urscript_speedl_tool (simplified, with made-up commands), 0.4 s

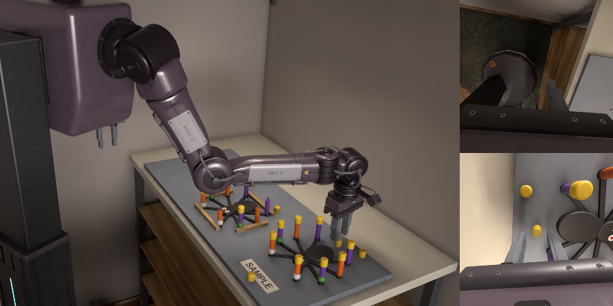R 325 691 1054, 0 100 0, -75 0 -66, 34. L -380 608 1415, 0 100 0, 84 0 54, 34. Base. Camera 745, 2 40 91, 100 -4 0

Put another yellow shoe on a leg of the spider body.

right: speedl(in_tool([0.002, 0.003, 0.027, 0.00, 0.00, 0.00]), a=5)
right: rq_move(175)
left: speedl(in_tool([0.000, 0.000, 0.000, 0.00, 0.00, 0.00]), a=5)
left: rq_move(175)
set_base([0.000, 0.000, 0.000])
